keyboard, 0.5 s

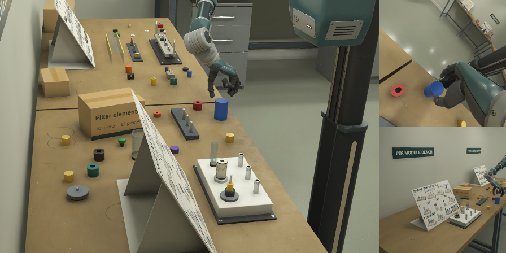R 141 709 1773, 0 100 0, 92 0 39, 53, tips 15 13 124, 24 81 126, 6 81 125, -10 40 66, -22 39 60. Base. Camera 803, 2 43 90, 100 -5 0

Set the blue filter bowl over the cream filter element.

> d1 f29 s2 x10 thumb 0 5 0 index 0 -5 0 middle 0 -5 0
